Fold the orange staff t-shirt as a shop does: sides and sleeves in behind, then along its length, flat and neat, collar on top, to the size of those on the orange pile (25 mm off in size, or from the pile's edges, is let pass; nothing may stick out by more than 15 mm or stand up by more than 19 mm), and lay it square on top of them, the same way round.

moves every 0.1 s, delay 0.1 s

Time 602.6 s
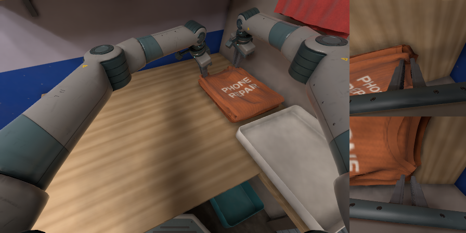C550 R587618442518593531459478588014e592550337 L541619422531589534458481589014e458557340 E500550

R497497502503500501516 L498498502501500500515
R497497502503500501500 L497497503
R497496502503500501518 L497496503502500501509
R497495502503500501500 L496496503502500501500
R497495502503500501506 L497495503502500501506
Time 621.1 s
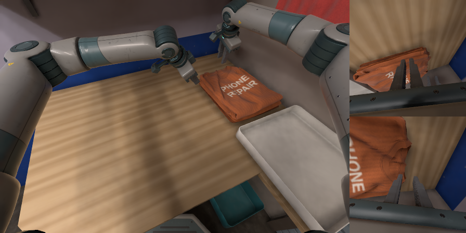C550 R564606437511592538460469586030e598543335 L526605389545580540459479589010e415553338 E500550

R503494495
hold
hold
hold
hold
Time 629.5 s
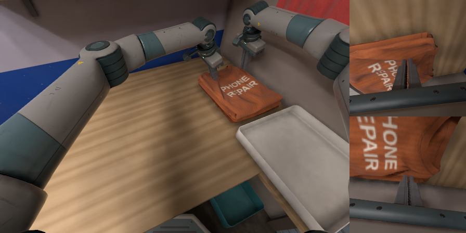C550 R593613425523596518458493590004e605544332 L552613406538589524458493590005e456555340 E500550

R501498487499500500500 L505498489
R501498491 L503498493
L501499496
hold
hold
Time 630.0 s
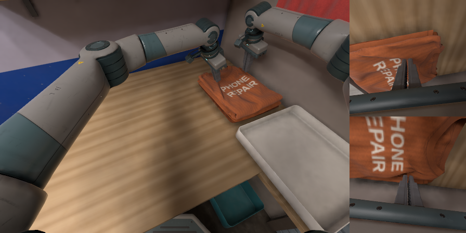C550 R593613421523596517458494590004e610543330 L554613403538589524458493590005e456554340 E500550

hold
hold
hold
hold
L498498498
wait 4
R499500500 L499499497
R500501503 L500499496
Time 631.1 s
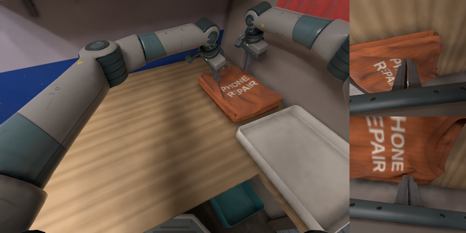C550 R593613421523596517458494590004e610543330 L554613402538589524458493590005e456555340 E500550

R501504505499500500500 L501499493
R502505508 L503499490
R502507508 L503499488
R502508508499500501500 L504499487
R501509506 L504498486
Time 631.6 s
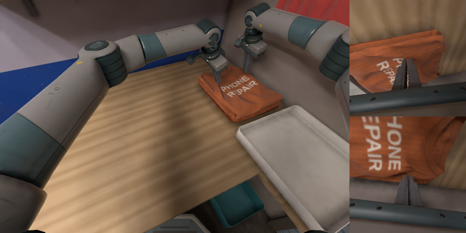C550 R594615424523596516458495591004e607545332 L555613400538589524458493590005e456555340 E500550

R501509504 L504498486
R501510502 L504498486501499499500
R500510500 L504499486e498499500
R499510499 L504499485
R499509499 L504499486
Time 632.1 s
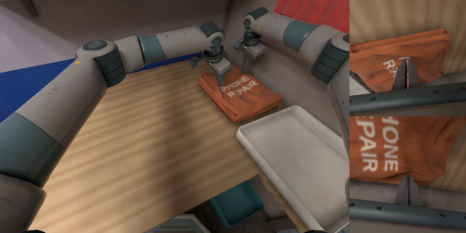C550 R595619426522596515458495591004e604547333 L557613395538589525457493590005e454555340 E500550

R499508498 L504498486
R499507499 L504498487
R499505499 L503498489
R499504499 L502498491
L501499494
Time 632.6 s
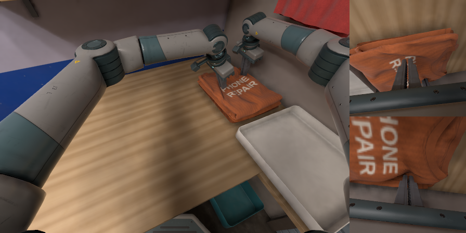C550 R595623426522596515458495591004e603549333 L559613390538589526457493590005e454554341 E500550

hold
hold
hold
R499499498
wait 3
R499500499
hold
R499501498
R499501498
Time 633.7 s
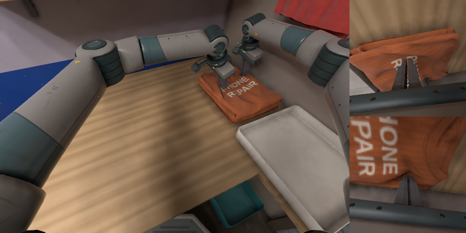C550 R595623426522596515458495591004e603550333 L559613389538589525457493590005e454554341 E500550

hold
R500501499500500499500
R500501499501500498500
R501501500
R502500500501500498500
R503500501501500498500
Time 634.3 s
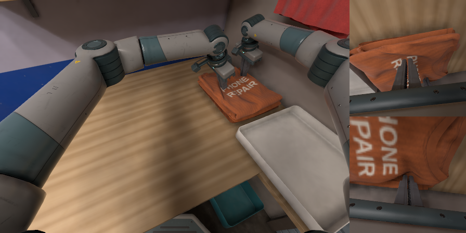C550 R595624426523596516458495590004e604550333 L559613390538589525457493590005e454554341 E500550

R504500502501500498500
R505500502501500498500
R506500502501500498500
R506500502502500498500
R507500503502500498500
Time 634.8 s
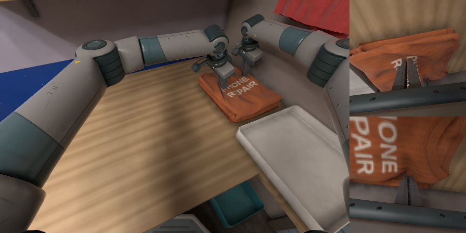C550 R597624427525595517457495590004e603550334 L559613390538589525457493590005e454554341 E500550

R506500502501500498500
R505500502501500498500
hold
hold
hold
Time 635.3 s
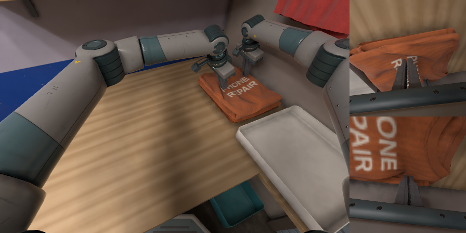C550 R598624428527595518457495590004e603550334 L559613390538589525457493590005e454554341 E500550

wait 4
R499501499
hold
R498501499
R498501499
R498501500
R498501501501500500500
R498501502
R497501502502500501500
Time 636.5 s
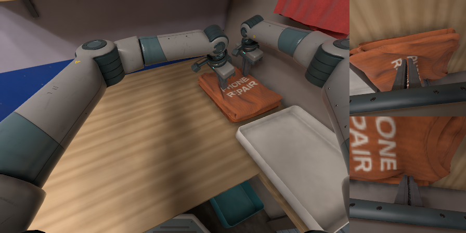C550 R598624429527594519457495590004e602550334 L559613390538589525457493590005e454554341 E500550

R497501503
R497501503502500501500
R497501503
R496501504
R496501504502500501500
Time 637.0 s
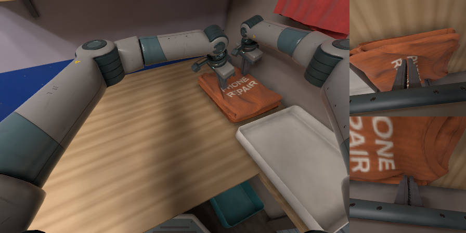C550 R598624430527594520457493590004e602551334 L559613390538589525457493590005e454554341 E500550

R496501504
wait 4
R498501500
hold
hold
hold
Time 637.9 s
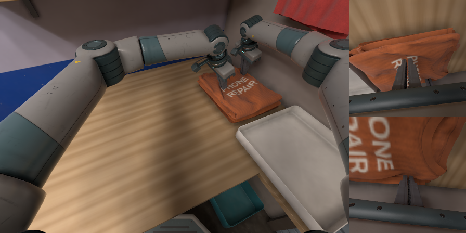C550 R597624432526594521457492590004e601551335 L559613390538589525457493590005e454554341 E500550

R498499499 L500500499
R498497499 L501502500
R498493499 L501505500499501500500
R499490499 L502507500
R499486499 L501508500499501499500
R499484498 L501509500499500499500
R498483498 L500509500
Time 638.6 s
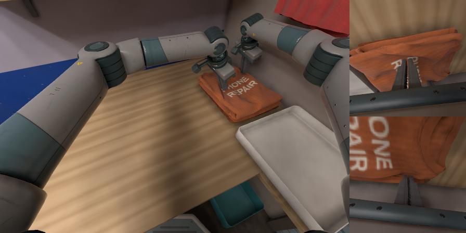C550 R597622431526594521457491590004e601550334 L560615390538589524458494590005e455555340 E500550

R497484499501501500500 L500509499
R496485499 L499509499
R495485500 L498509498
R494485500501500500500 L496509498
R492485501 L496508497
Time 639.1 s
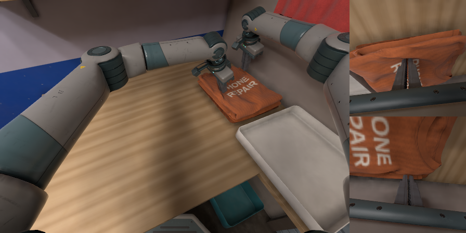C550 R596617431526594522458491590004e601547334 L560619390539589524458495590005e455558340 E500550

R491485502501500501500 L496507497
R491486502 L496506497
R492489502 L496504498
R493492501 L497503498
R495494500
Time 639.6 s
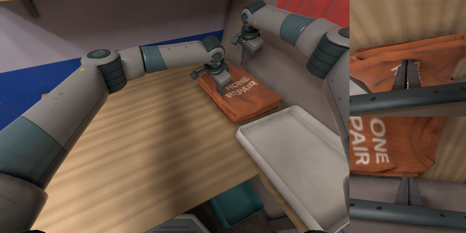C550 R593612433525594523458489590004e599544335 L559622389539589524458495590005e454560340 E500550

hold
hold
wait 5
R498499498
hold
hold
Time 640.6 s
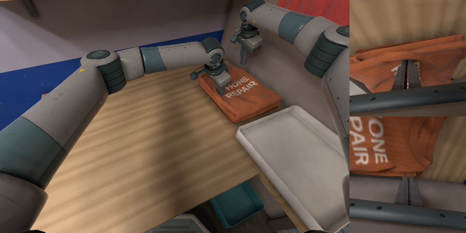C550 R592611433525594523458489590004e598544335 L559623389539589524458495590005e454560340 E500550

R499498498
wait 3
L498499499
L497499498
R499499498 L496499498
L496498497
L495498497
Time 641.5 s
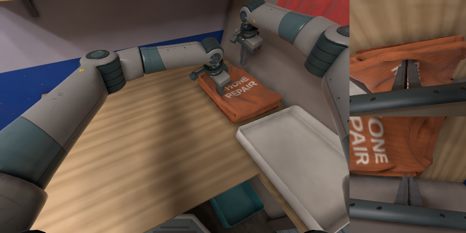C550 R592610433525594523458489590004e598544335 L558623389539589524458495590005e453560340 E500550

L494498497
L493498496
L492499496
L492499496e492499500
L492499496e495498501
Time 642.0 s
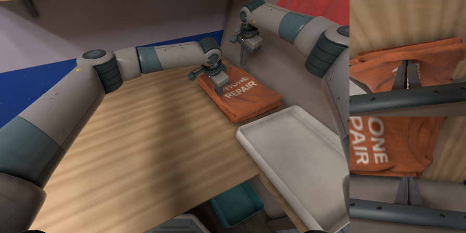C550 R592611433525594523458489590004e599544335 L556622388539589524457495590005e451560340 E500550

L493499496
L494499496
L494500496
L495501497
L496502498
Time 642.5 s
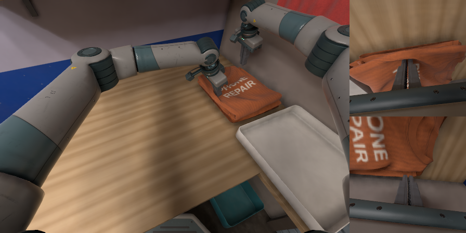C550 R592610433525594523458489590004e599544335 L554622387539589524458495590005e448559341 E500550

L497503498
L497504498
hold
hold
hold
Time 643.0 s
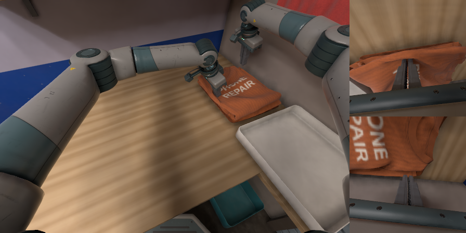C550 R592610433525594523458489590004e599544335 L554623387539589524458495590005e447560341 E500550

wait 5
L498499499
L498496498
L499490498
L500485497
L501482496
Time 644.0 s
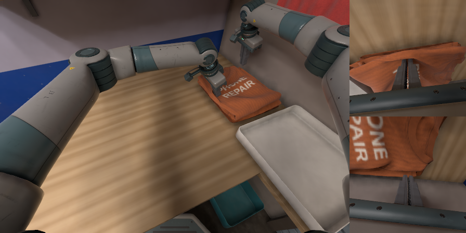C550 R592610433525594523458489590004e599544335 L553621387539589524457495590005e447559341 E500550

L502482494
L504483492
L506485489
L508486487499501500500
L510488484
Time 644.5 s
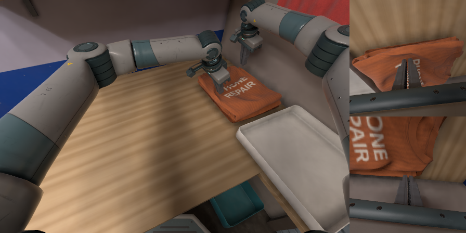C550 R592610433525594523458489590004e599544335 L555616384539589524458495590005e448556341 E500550

L512489482
L514490479500500500500
L515492477
L516493476e513495499
L514496479e512495499
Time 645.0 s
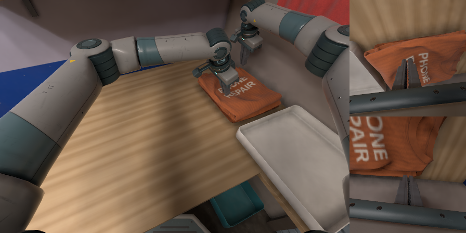C550 R592610433525594523458489590004e599544335 L560612378539589523458495591005e451554341 E500550

L511497483
hold
L503499493
hold
hold
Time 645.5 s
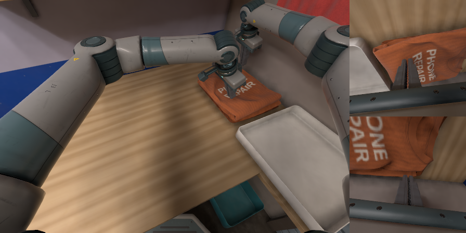C550 R592610433525594523458489590004e598544335 L564612373539589523458495591005e454552341 E500550

hold
B499501500
B494508496
B485520489
B476532483
L496495496 B471538480
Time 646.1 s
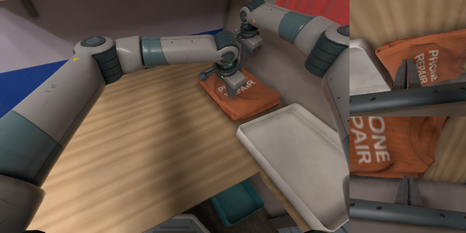C550 R591612432525594522458490590004e597544334 L563613372539589522458495591005e452552339 E500550

B471537481
B478528485
R502503501500500500500 B489514492
hold
hold
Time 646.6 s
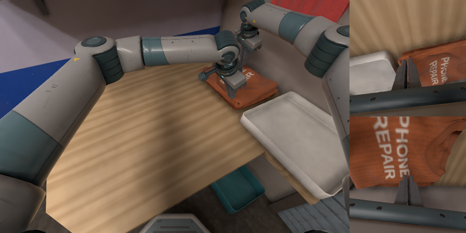C550 R593609434526594523458489590004e600544337 L565611373539589523458495591005e456552342 E500550

hold
R498495496
hold
hold
hold
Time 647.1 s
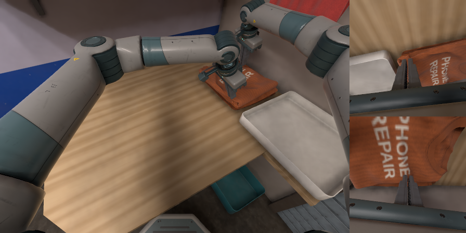C550 R592610433525594523458489590004e599544335 L564612372539589523458495591005e454552341 E500550

hold
hold
hold
hold
hold
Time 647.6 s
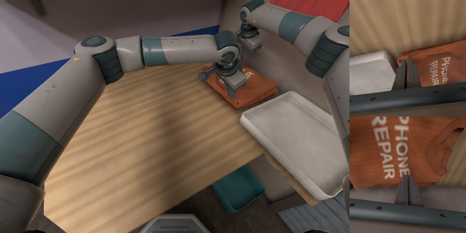C550 R592610433525594523458489590004e599544335 L564612372539589523458495591005e454552341 E500550

hold
R500500496500500500505
R502501494499499500513
R505503490498498501500
R506505487496497501508
R508506486496496501500
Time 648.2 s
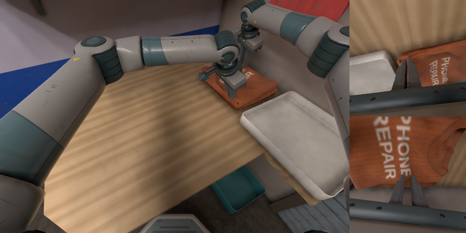C550 R593611432525594522458490590017e600544334 L564612372539589523458495591005e454552341 E500550

R508507486495496501509
R508508487495496502500
R506509489495496502500
R505510492496497502500
R504510495497498501500
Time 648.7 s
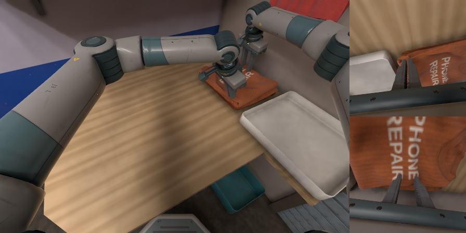C550 R596614428522596518453494588034e604545333 L564612372539589523458495591005e454552341 E500550

R504510497
R503511499
R503511499
R503511500
R503509500
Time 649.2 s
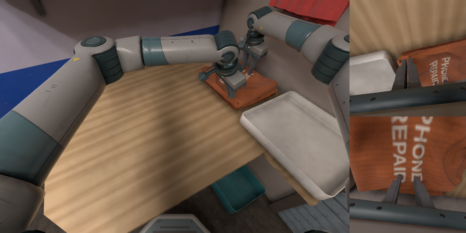C550 R598619427521597516452496587034e604548333 L564612372539589523458495591005e454552341 E500550

R503506501
R504503501
R505501501
R505500502500500499500
R506500502
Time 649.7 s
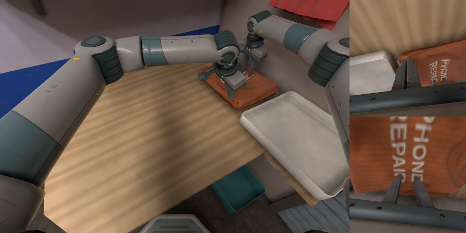C550 R600622428521597515452496587034e603550333 L564612372539589523458495591005e454552341 E500550

R507500503501500499500
R507500503501500499500
R508499503
R507499502
R506499502
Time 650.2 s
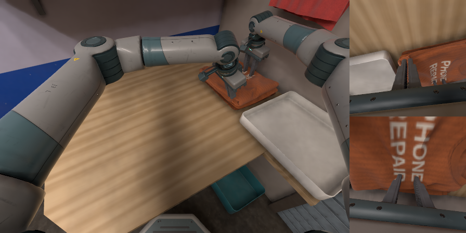C550 R602622429522596516452496587034e602550334 L564612373539589523458495591005e454552341 E500550

R505499502
R504499501501500499500
R503499500
R502499499
hold
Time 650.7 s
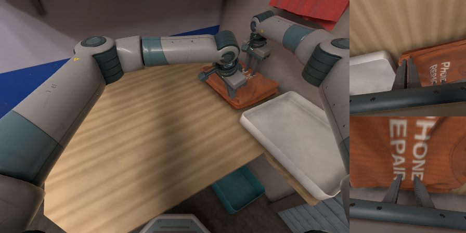C550 R605622431522596516452496587034e601550334 L564612372539589523458495591005e454552341 E500550

hold
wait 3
R500499499
R500500499
R501501499
R501502499
